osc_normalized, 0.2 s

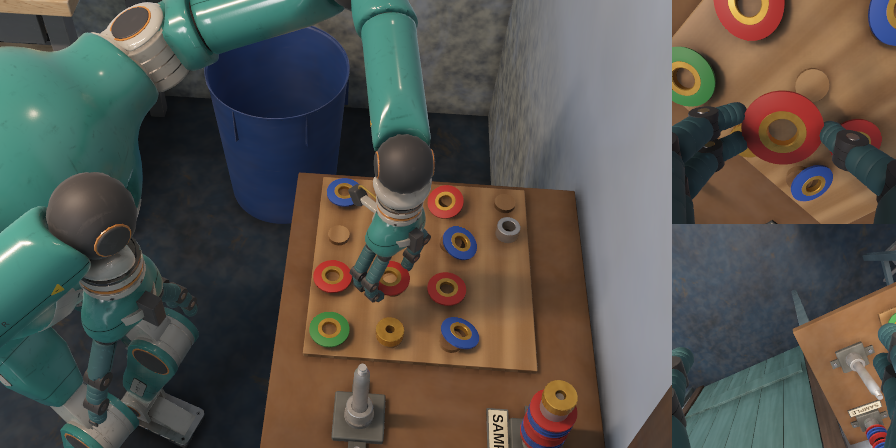R 393 -194 299, 0 0 -100, 0 100 0, 126, tips 0 -75 146, 12 74 147, -12 74 147. L 529 154 87, 0 -2 -100, 36 93 -2, 50, tips 0 33 145, 12 -34 147, -12 -33 146. Base. Camera 768 -486 1089, -28 54 -79, 88 47 1

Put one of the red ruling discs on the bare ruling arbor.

[0.000, 0.000, 0.000, 0.000, 0.000, 0.000, -1.00, 0.000, 0.000, 0.000, 0.000, 0.000, 0.000, 0.000, 0.000, 0.000, 0.049, -0.206, 0.185, 0.000, 0.000, 0.000, 0.45, 0.000, 0.000, 0.000, 0.000, 0.000, 0.000, 0.000, 0.000, 0.000, 0.000, 0.000, 0.000]
